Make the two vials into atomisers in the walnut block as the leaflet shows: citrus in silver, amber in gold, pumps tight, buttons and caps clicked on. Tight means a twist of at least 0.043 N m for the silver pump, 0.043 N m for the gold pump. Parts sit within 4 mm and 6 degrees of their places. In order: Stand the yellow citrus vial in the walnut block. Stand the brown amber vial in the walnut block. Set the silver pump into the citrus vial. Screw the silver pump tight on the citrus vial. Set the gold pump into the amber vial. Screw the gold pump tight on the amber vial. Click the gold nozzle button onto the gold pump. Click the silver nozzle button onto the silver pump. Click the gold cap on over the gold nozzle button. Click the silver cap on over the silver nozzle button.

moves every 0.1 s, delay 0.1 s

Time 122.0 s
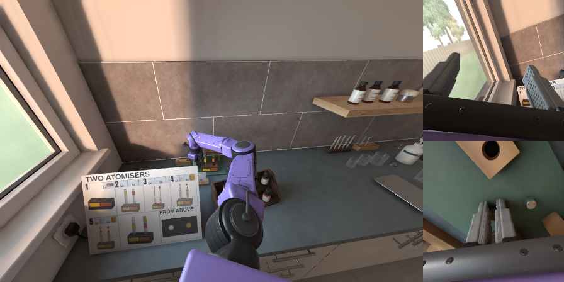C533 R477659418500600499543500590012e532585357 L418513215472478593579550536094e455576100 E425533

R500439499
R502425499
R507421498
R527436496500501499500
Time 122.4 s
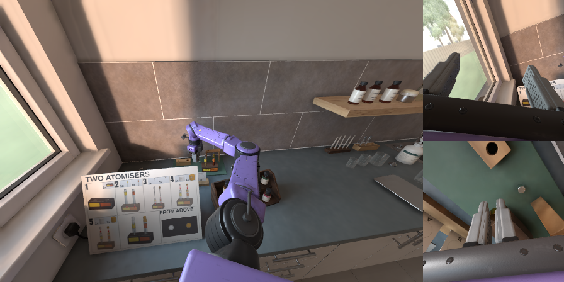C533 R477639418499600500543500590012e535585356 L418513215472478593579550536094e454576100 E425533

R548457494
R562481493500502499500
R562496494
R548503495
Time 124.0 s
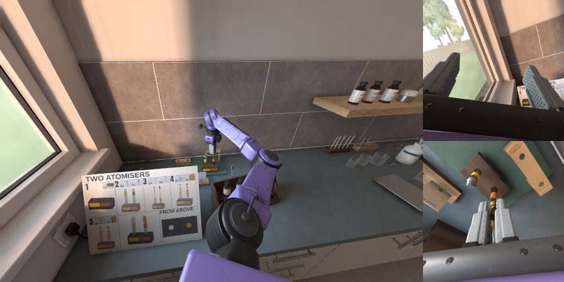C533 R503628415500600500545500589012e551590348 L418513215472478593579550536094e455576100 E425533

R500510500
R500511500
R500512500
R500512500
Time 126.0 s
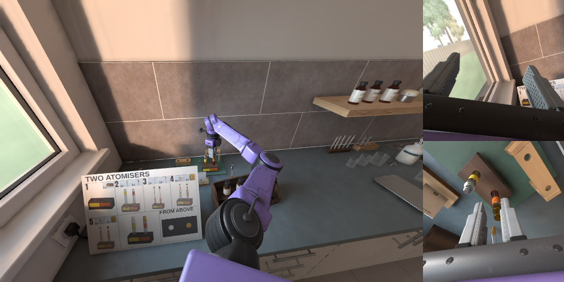C533 R503633414500600501545499589024e552592347 L418513215472478593579550536094e454576100 E425533

R498483502500503500500
R492477506505518498500
R484477511510535497500
R476486516515551497500
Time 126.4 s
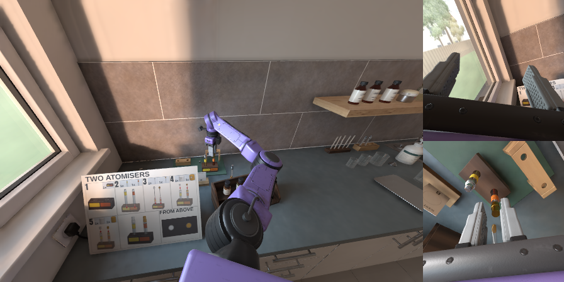C533 R502628415501600503553497585024e550590348 L418513215472478593579550536094e454576100 E425533

R472497520519559499500
R470506522522563502500
R469511523524564505500
R470515522526563508500
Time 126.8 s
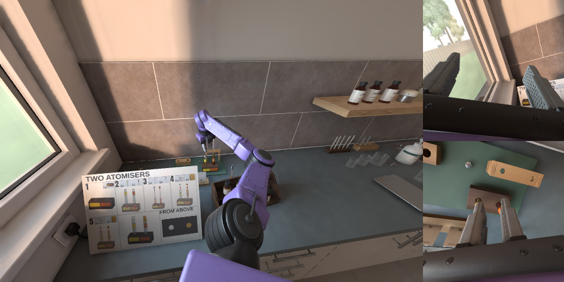C533 R493627422511597520593483532024e543592352 L418513215472478593579550536094e455576100 E425533

R470520521526560510500
R475531517523550511500
R481543513519537509500e487498505
R490552507512522506500
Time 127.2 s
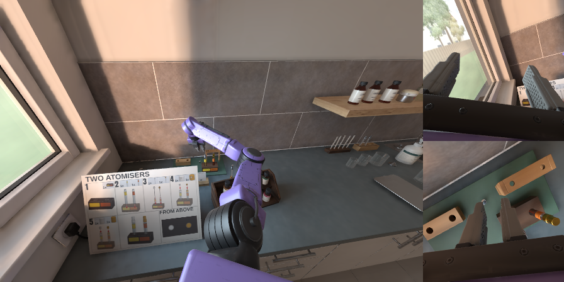C533 R484634429521591537593493465024e536592355 L418513215472478593579550536094e455576100 E425533

R496554503
R500545501
R500532499
R500518499
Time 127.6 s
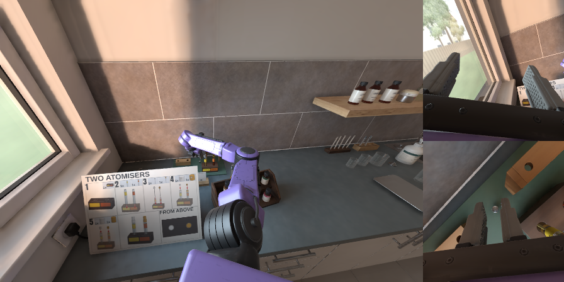C533 R482650430523588541588499452024e534591355 L418513215472478593579550536094e455576100 E425533

hold
hold
hold
R500500500
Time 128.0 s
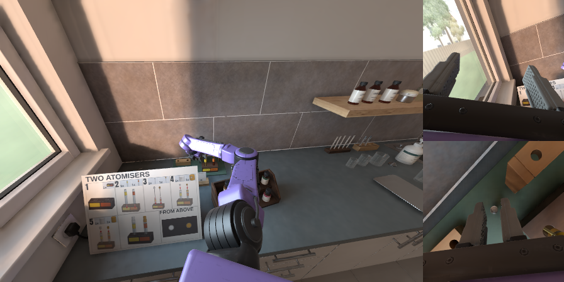C533 R482653430523588541588500452024e535592355 L418513215472478593579550536094e455576100 E425533

hold
R500503501
R501508503500499501500
R502512505
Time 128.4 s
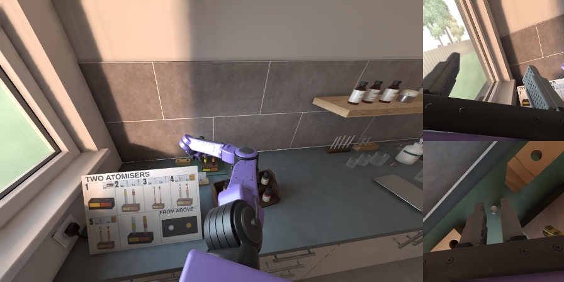C533 R482654430522589541588500452024e534592355 L418513215472478593579550536094e455576100 E425533

R502512506
R502509504
R501505503
hold
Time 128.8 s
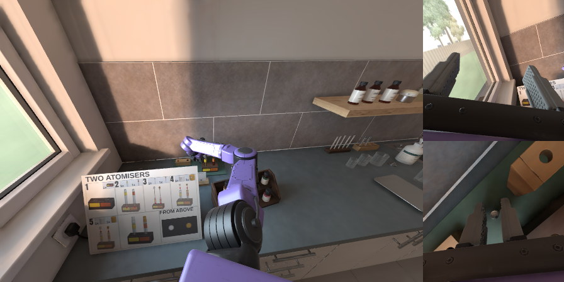C533 R483657431522589541588500453024e534592356 L418513215472478593579550536094e455576100 E425533

R500500500
hold
R500500500500500500484
R500500500
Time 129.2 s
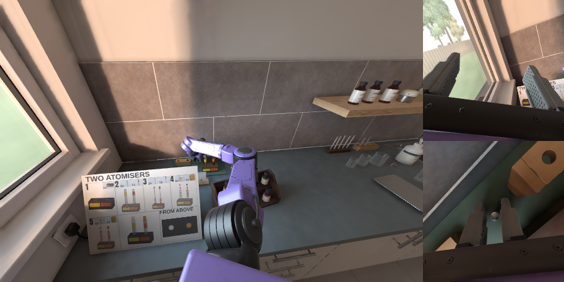C533 R483657432521589541588501453024e534592356 L418513215472478593579550536094e455576100 E425533

hold
hold
hold
R500500499500500500496
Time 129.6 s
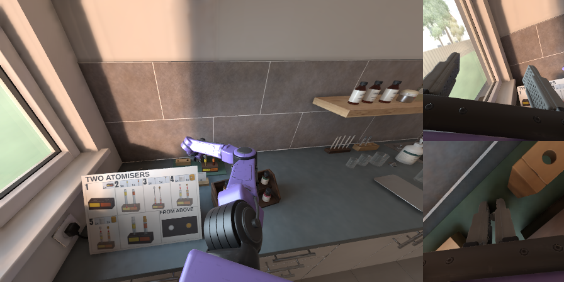C533 R483657432521589541588500453012e534592356 L418513215472478593579550536094e455576100 E425533

hold
hold
R500500500
hold
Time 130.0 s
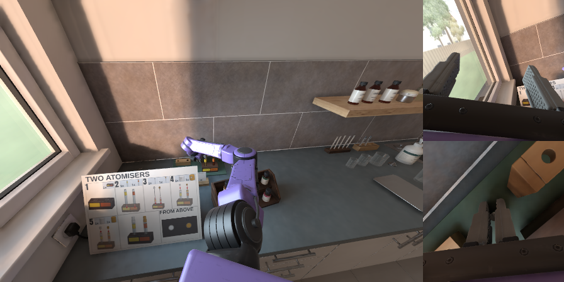C533 R483658432521589541588500453012e534592356 L418513215472478593579550536094e455576100 E425533

hold
R499493497
R497485493
R493469486
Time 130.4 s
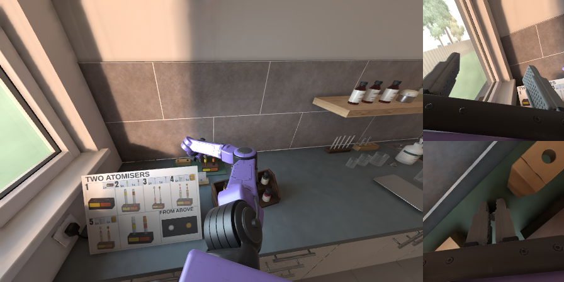C533 R483657432521589541588500453012e534592356 L418513215472478593579550536094e455576100 E425533

R490455479
R490442473500499499500
R495436470499498499500
R511439470499496499500
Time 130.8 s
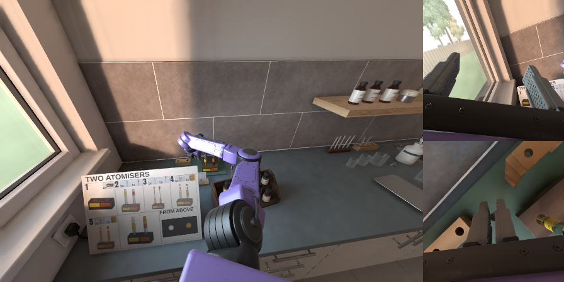C533 R480642424521589541589501454012e538593354 L418513215472478593579550536094e455576100 E425533

R527446473499494499500
R538458478499492499500
R539470483500493499500
R529487489500495499500
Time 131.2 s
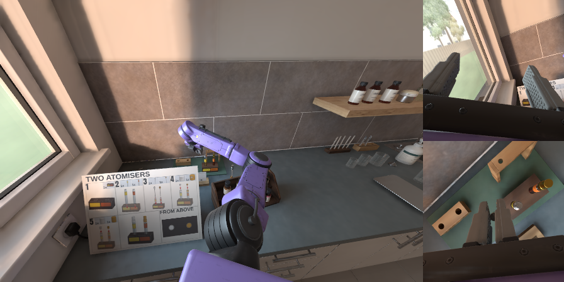C533 R487625416517589542592501461012e548596348 L418513215472478593579550536094e455576100 E425533

R516500494
R505506498499499499500
hold
hold
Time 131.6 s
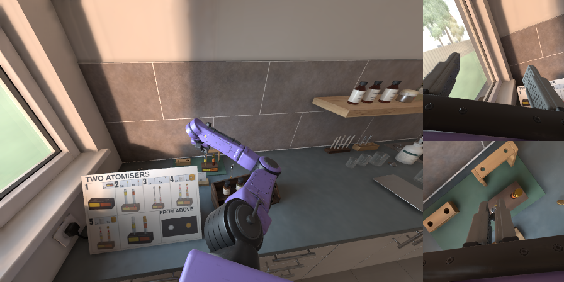C533 R493624414517589543593500463012e551597346 L418513215472478593579550536094e455576100 E425533

hold
hold
hold
R501503503501500500500
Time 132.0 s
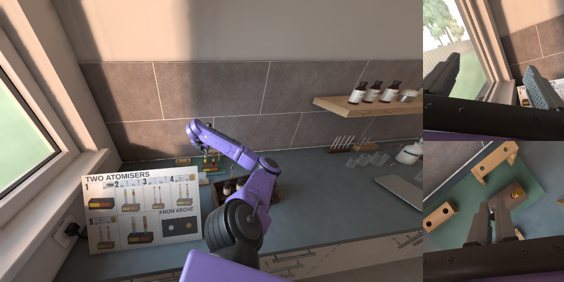C533 R493624414517589542593500464012e551597346 L418513215472478593579550536094e454576100 E425533

R501506506
R501508506
R501508503
R500508501
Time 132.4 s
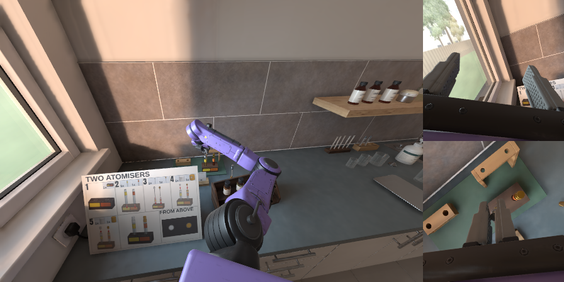C533 R493626415517589543593500463012e551598346 L418513215472478593579550536094e455576100 E425533

R500508500
R500509500
R500510500
R500511500
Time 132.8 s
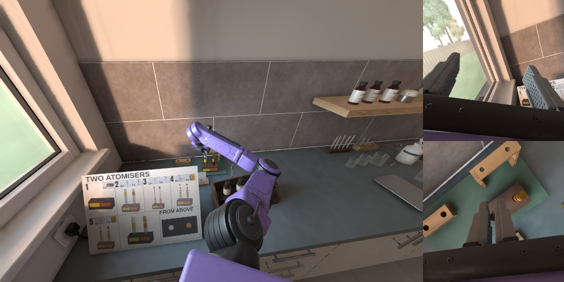C533 R493629415517589543593500463012e551599345 L418513215472478593579550536094e455576100 E425533

R500511500
R501510501
R501509501
R501510502500500500500
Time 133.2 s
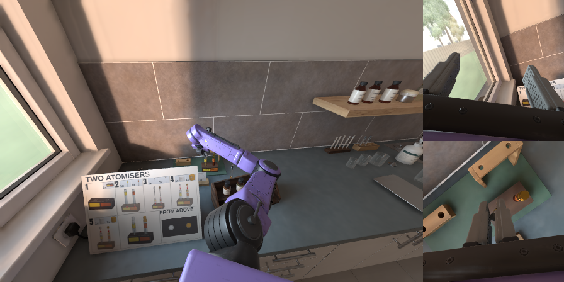C533 R493631416517588544593500464012e551600345 L418513215472477593579550536094e455576101 E425533

R501511503
hold
R502511503
hold
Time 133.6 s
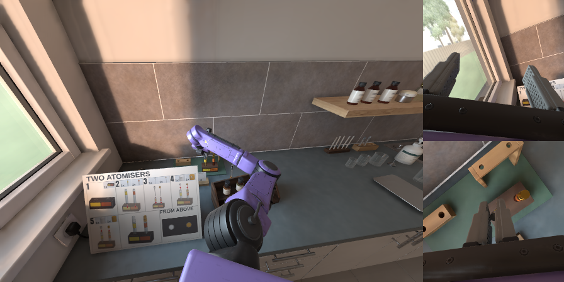C533 R493631417516588545593501464012e551600346 L418514215472477593579550536094e454576101 E425533

hold
R501506501499500500500
R500501500500500500511
R500500500
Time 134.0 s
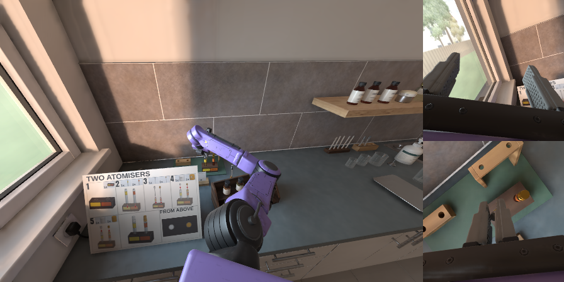C533 R493631416516588545593501464012e552600346 L418514215472477593579550536094e455576101 E425533

hold
hold
R500496499
R500488498
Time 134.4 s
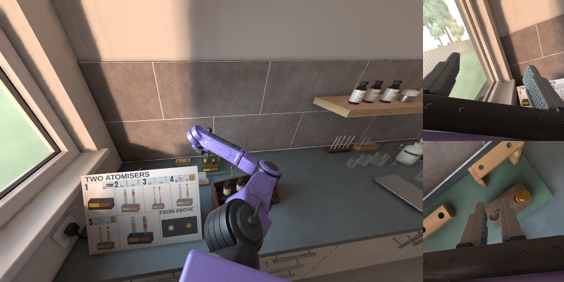C533 R493631415516588545593501464023e552600344 L418513215472478593579550536094e455576100 E425533

R500478498
R501458495
R503441491500500500527
R504432486
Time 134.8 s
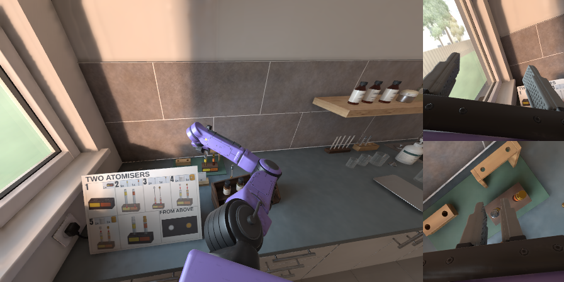C533 R493623414516588545593501464023e552596345 L418513215472478593579550536094e455576100 E425533

R504435484
R504450487
R503466491
R502483496
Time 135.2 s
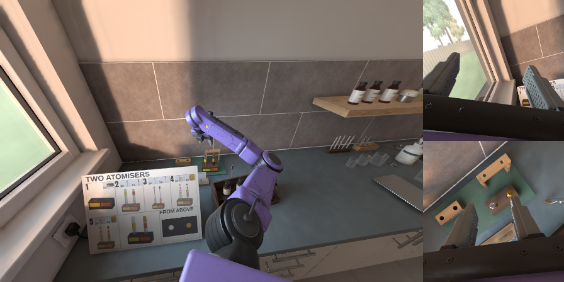C533 R495603410516588545593502464050e552590348 L418513215472477593579550536094e455576100 E425533

hold
R500498500
hold
hold
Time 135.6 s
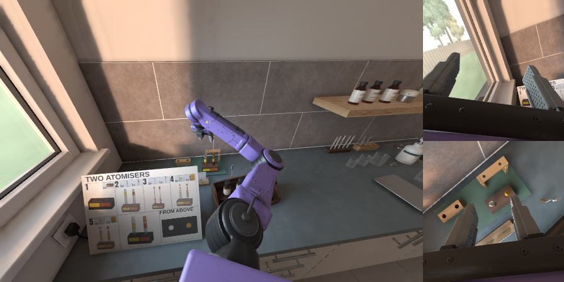C533 R495600409516588545593501464050e552588347 L418513215472478593579550536094e455576100 E425533

hold
hold
hold
hold
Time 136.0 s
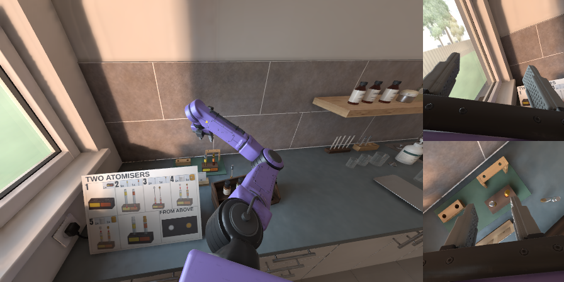C533 R495600409516588545593501464050e552588347 L418513215472478593579550536094e455576100 E425533

hold
hold
hold
hold
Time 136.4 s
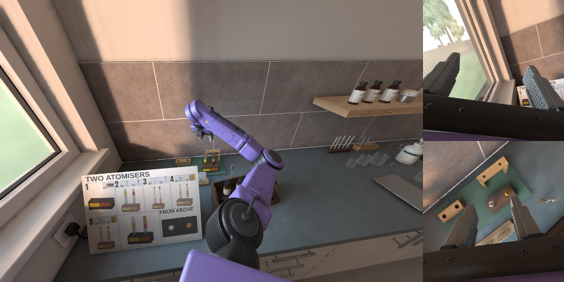C533 R495600409516588545593501464050e552588347 L418513215472478593579550536094e455576100 E425533

hold
hold
hold
hold
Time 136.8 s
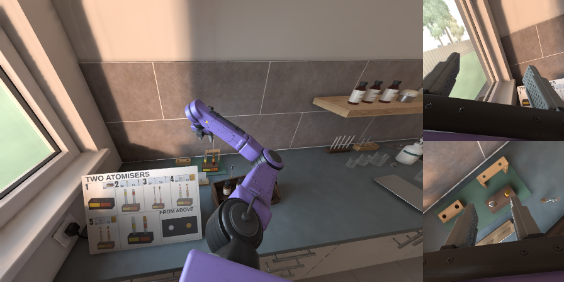C533 R495600409516588545593501464050e552588347 L418513215472478593579550536094e455576100 E425533

hold
hold
hold
hold
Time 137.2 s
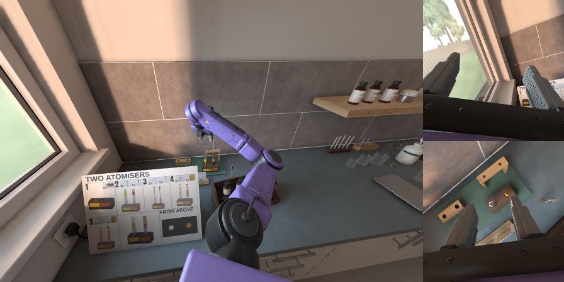C533 R495600409516588545593501464050e552588347 L418513215472478593579550536094e455576100 E425533

done
